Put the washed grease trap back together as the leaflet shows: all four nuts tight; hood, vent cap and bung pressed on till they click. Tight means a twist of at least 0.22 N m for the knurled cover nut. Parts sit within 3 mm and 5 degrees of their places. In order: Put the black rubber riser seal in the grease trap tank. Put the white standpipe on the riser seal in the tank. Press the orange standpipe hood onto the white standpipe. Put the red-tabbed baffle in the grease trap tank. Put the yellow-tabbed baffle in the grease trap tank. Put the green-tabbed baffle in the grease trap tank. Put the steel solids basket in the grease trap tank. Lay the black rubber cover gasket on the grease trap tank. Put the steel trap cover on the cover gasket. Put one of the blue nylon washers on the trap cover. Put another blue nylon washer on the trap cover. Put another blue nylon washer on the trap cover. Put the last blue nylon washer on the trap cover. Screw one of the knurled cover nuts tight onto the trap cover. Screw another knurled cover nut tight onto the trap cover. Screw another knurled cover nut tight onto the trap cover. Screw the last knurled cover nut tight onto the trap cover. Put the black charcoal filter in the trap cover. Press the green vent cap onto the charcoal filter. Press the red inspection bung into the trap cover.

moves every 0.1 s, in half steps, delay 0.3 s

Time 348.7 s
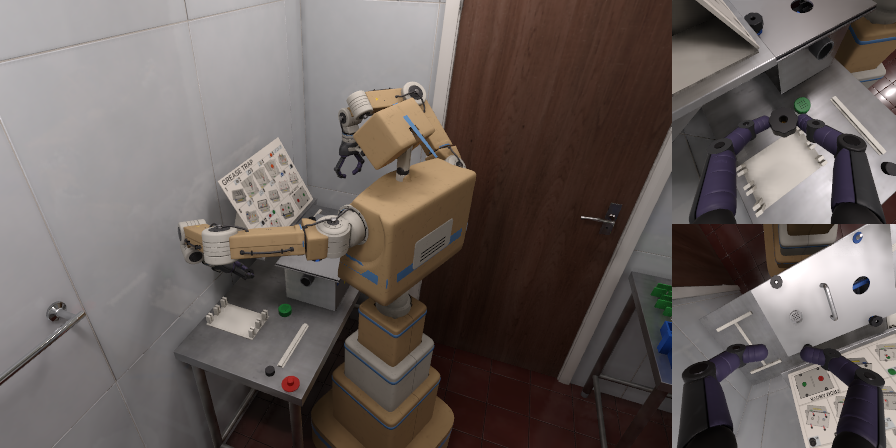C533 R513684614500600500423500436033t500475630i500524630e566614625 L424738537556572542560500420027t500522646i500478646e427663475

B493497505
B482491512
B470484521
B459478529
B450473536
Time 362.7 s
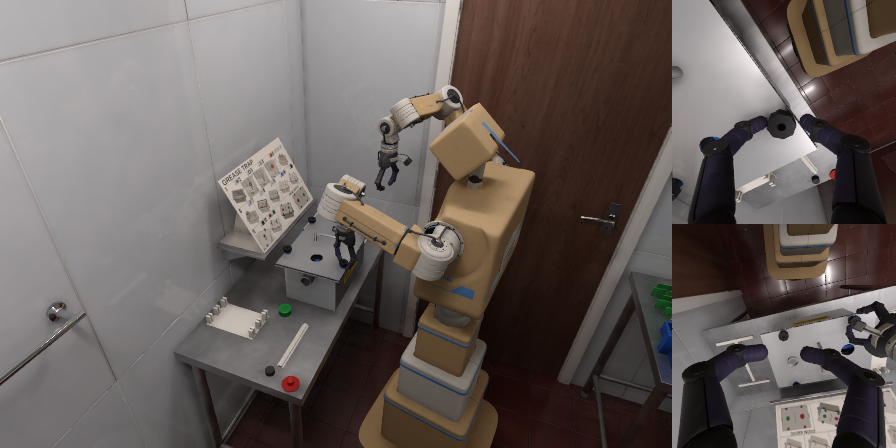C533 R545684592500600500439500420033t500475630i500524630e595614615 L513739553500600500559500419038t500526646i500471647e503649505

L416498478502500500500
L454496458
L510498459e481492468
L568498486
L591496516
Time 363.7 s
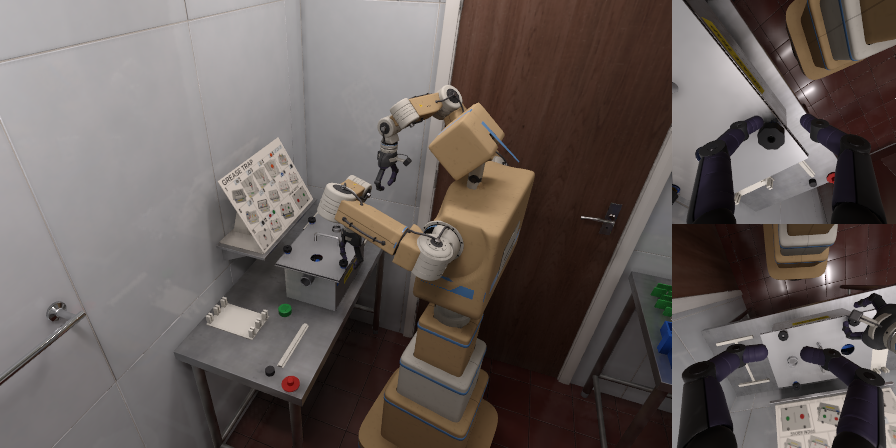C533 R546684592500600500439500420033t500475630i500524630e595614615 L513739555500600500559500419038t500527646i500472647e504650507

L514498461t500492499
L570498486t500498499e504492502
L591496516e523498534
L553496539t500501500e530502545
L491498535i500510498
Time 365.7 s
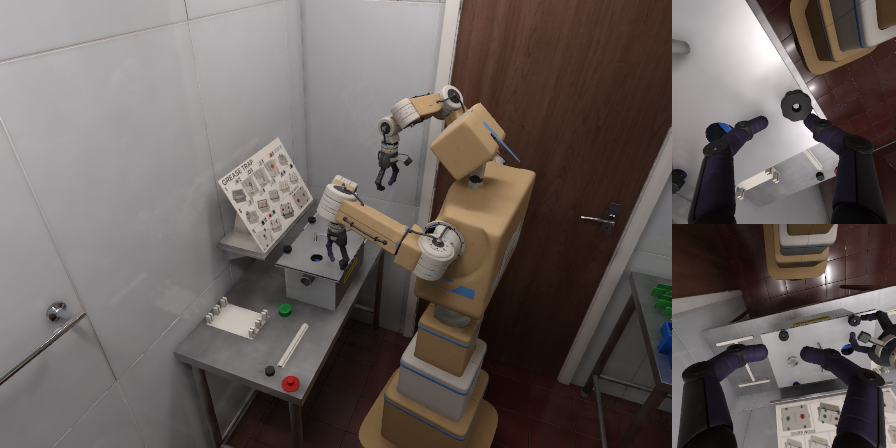C533 R545685592500600500440500420033t500475630i500524630e595614615 L502740551500600500559500419037t500528646i500474647e500649501

L491498535i500509499
L433498510
L414498478i500501500e486494479
L452498455
L510498459
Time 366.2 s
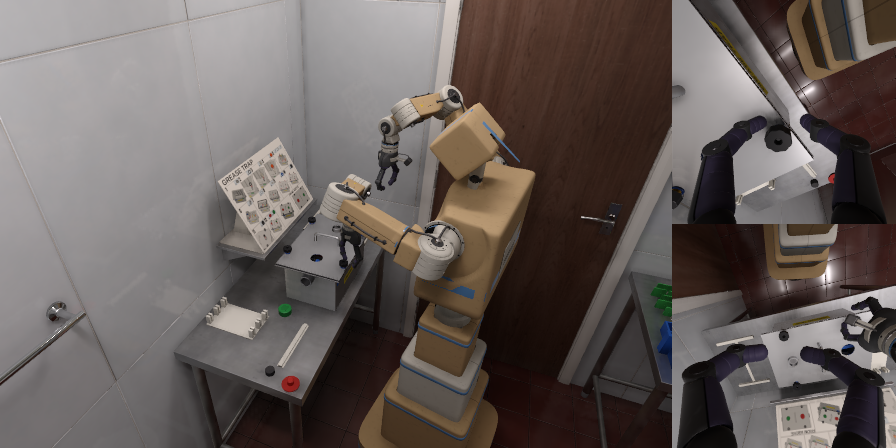C533 R546684592500600500439500420033t500475630i500524630e595614615 L510740557500600500559500419036t500526646i500474647e504650507

L570498486
L591496518
L555496539
L493498535i500509498
L435498510
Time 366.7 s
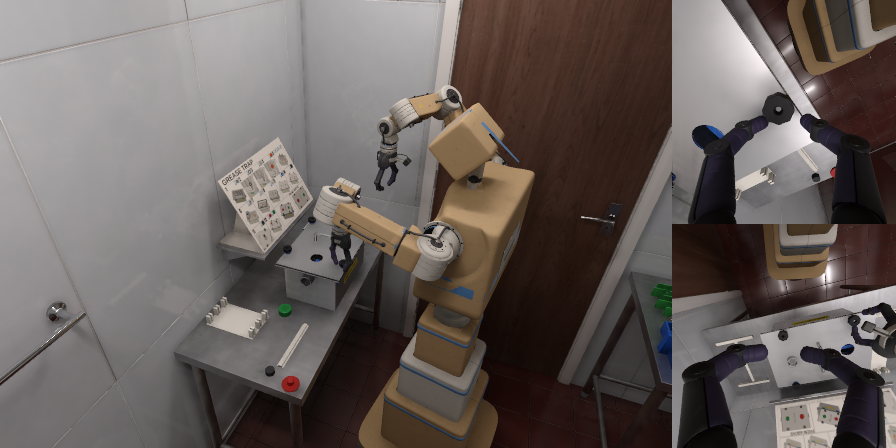C533 R545684592500600500439500420033t500475630i500524630e595614615 L511740552500600501559501419044t500527646i500466648e502649503

L415498482i500501500
L464498475t500498499
L525498486t500492498e498494496
L543498496t500495499
L524496500
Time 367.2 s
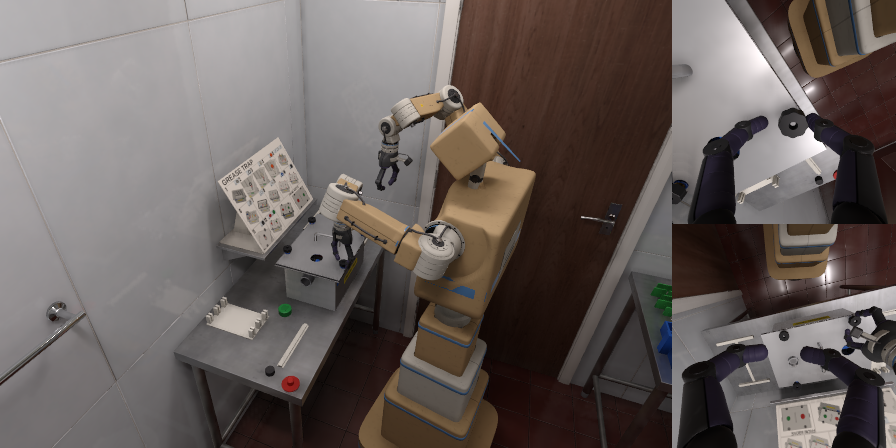C533 R546684592500600500440500420033t500475630i500524630e595614615 L502740554500600500559500419041t500532647i500474647e502650504

L508496499t500500501
hold
Lt500501500
hold
hold
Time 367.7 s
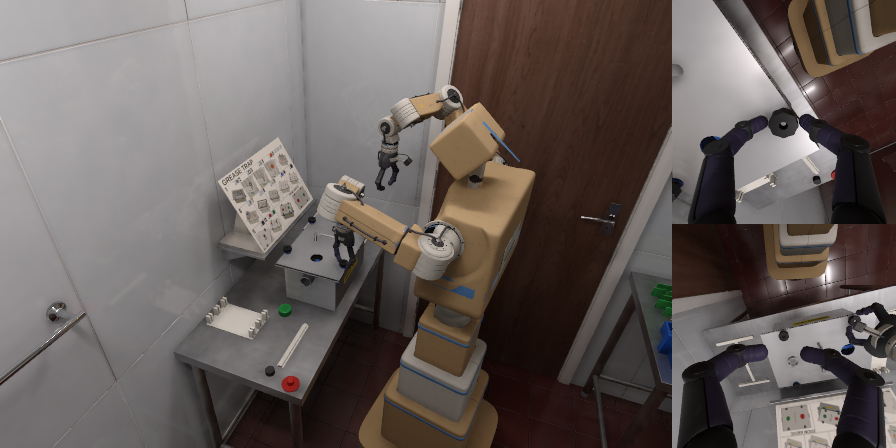C533 R546684592500600500439500420033t500475630i500524630e595614615 L508740553500600500559500419035t500526646i500474647e502649504

L502498496
hold
hold
L500498498
hold
Lt500495500i500506500
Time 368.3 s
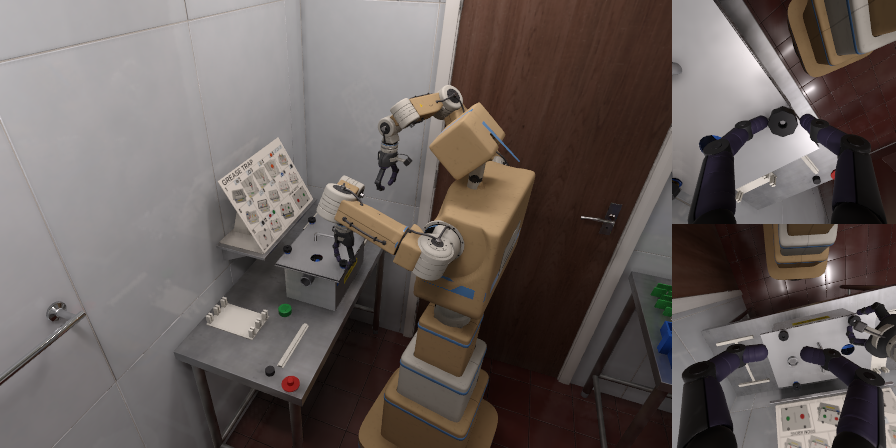C533 R546684592500600500439500420033t500475630i500524630e595614615 L507740553500600500559500419036t500526646i500474647e502649503

hold
L502496498
L502496498500502500500t500496499i500509498
L502498498500510500500t500484494i500526490
L502498498500522500500t500473488i500540479
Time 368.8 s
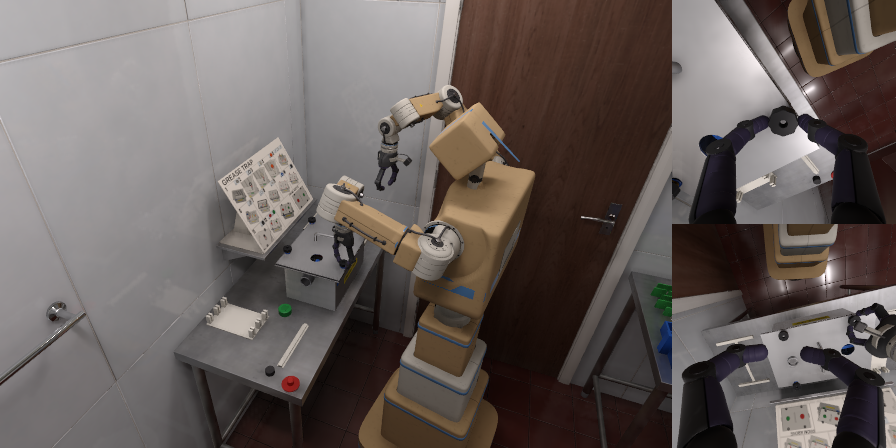C533 R546684592500600500439500420033t500475630i500524630e595614615 L507740553500600500559500419031t500523646i500476647e502649503

L504496498500532500500t500470485i500543474
L504496498500538500500t500469485i500544474
L504496498500540500500t500470485
L506496501500540500500
L506496499500534500500t500471486
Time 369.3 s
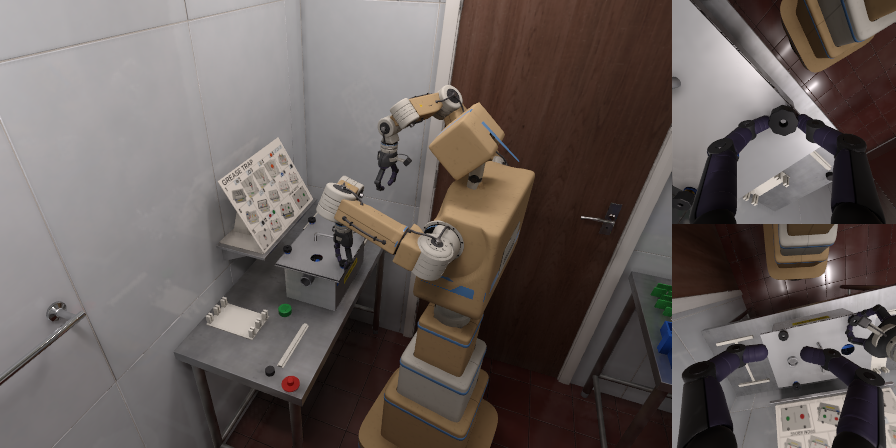C533 R545685592500600500439500420033t500475630i500524630e595614615 L507740553500600500542500409026t500521645i500478646e502648504

L506496499500526500500
L506496499500518500500
L508496499500516500500
L508496499500516500500
L508496499500516498500
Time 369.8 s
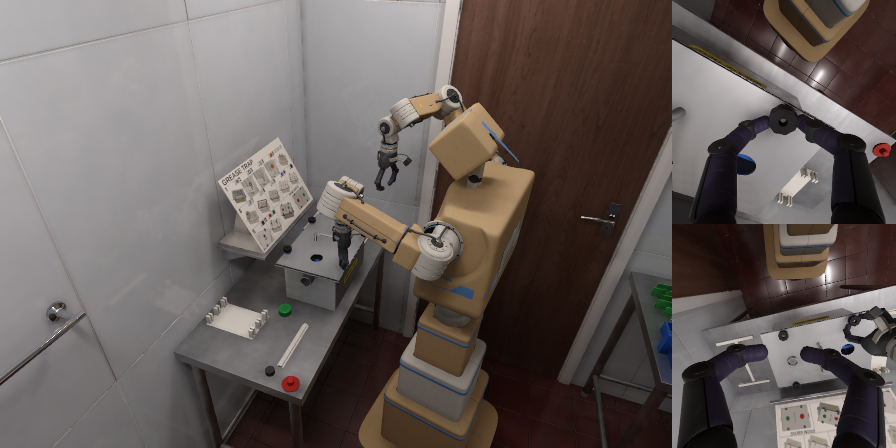C533 R545684592500600500439500420033t500475630i500524630e595614615 L507740553499600500516500401026t500521645i500478647e503647504

L508496499500514498500
L506496499500514500500
L506496499500516500500
L506496499500516500500
L506496497500514500500
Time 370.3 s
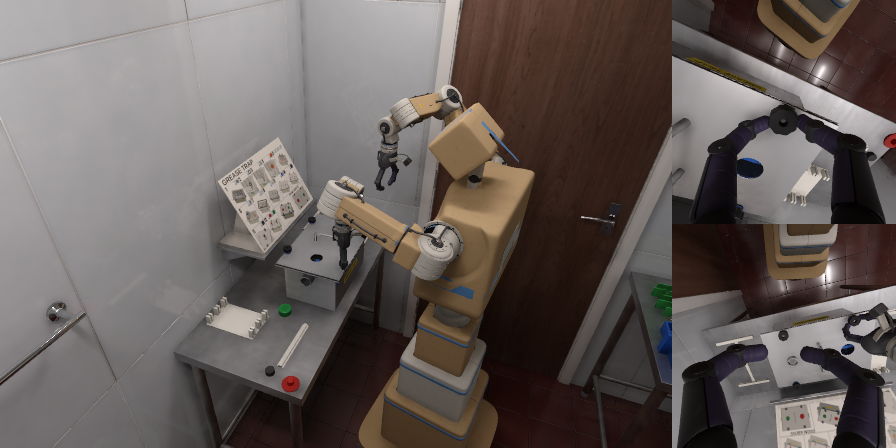C533 R545684592500600500439500420033t500475630i500524630e595614615 L507740553500600500506500400026t500521645i500478647e503647504

L506496497500514500500e506492505
L504496498500520500500
L504496498500530500500
L504496496500538500500
L504496498500540500500
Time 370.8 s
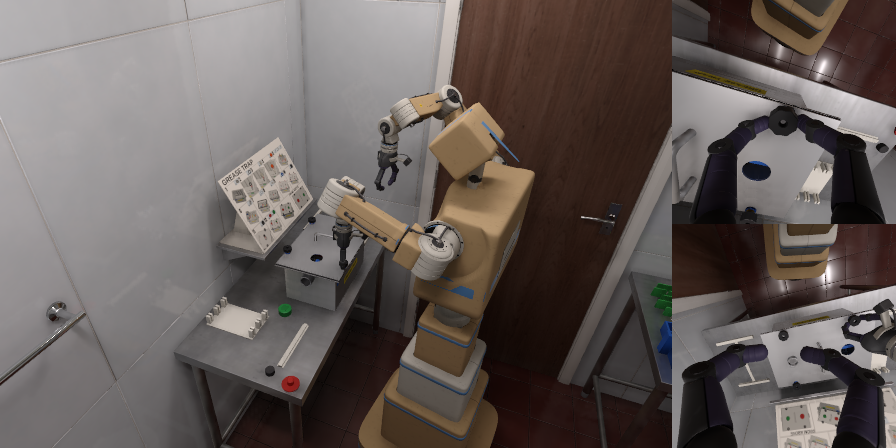C533 R545684592500600500439500420033t500475630i500524630e595614615 L507740553499600501493500400026t500521645i500478646e504645504

L502496498498536500500
L502498498500500500500
hold
hold
hold
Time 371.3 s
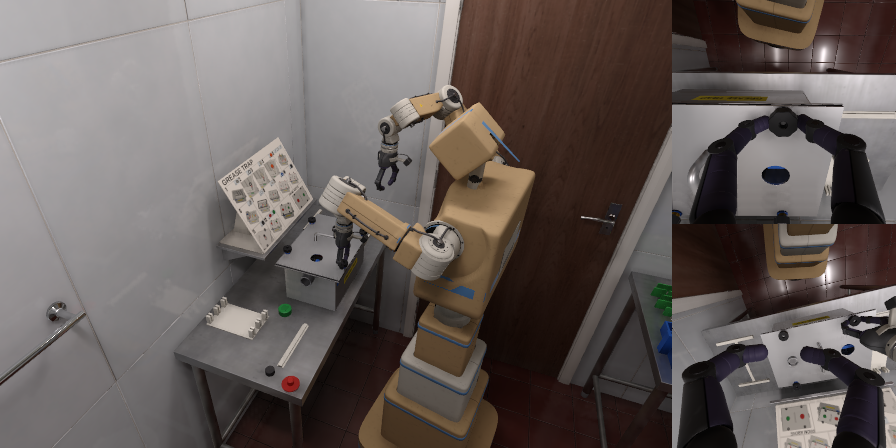C533 R546684592500600500439500420033t500475630i500524630e595614615 L507740553500600500471500404026t500521645i500478646e504644504

hold
Lt500472487i500542476
Lt500486495i500522492
L502496498t500501500i500500501
Lt500502500i500498500
Lt500504500i500496500
Lt500507500i500493499
Lt500508500i500492499
Lt500505500i500495499
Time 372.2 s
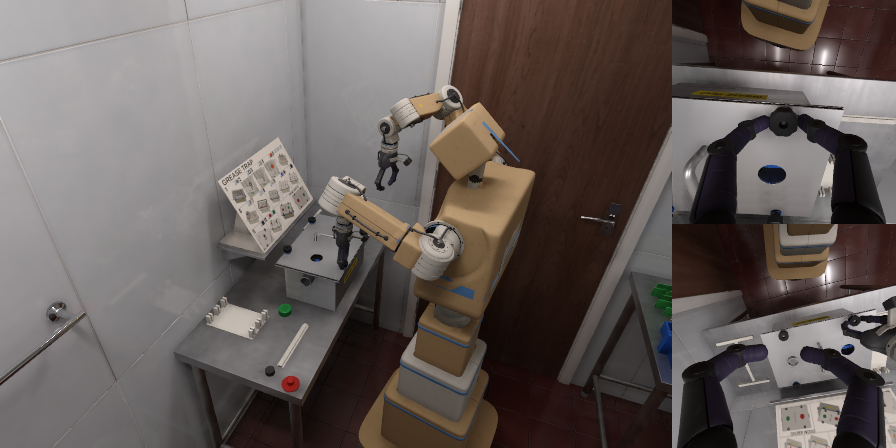C533 R546684592500600500439500420033t500475630i500524630e595614615 L507740553500600501474501404031t500523646i500476647e504644504

Li500498500
hold
hold
L500480498i500501500
L500454496
L484446472
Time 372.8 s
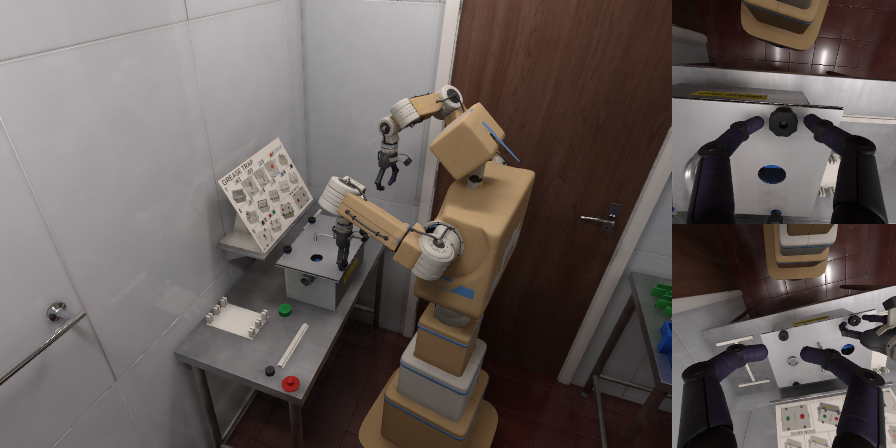C533 R546684592500600500439500420033t500475630i500524630e595614615 L507740553500600501474501404045t500531646i500469646e504644504

L462464438500502500500
L446490415500504500500e467486427
L440510408500504500500e467496425
L438522408498504500500
L438528412498504500500
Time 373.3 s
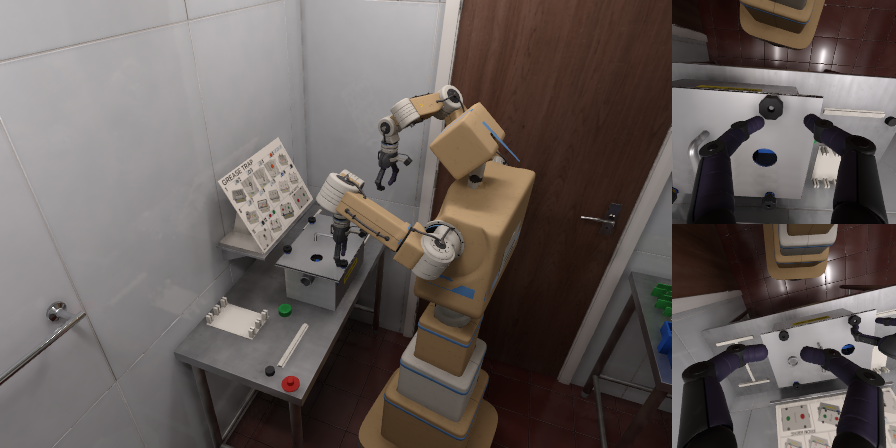C533 R546684592500600500440500420033t500475630i500524630e595614615 L500732543499600501472501404044t500531646i500470646e500638493

L436532414498504500500
L436536416e476538434
L433542419500504500500e478552438
L433546425e483552446
L433548425500504502500e487554451
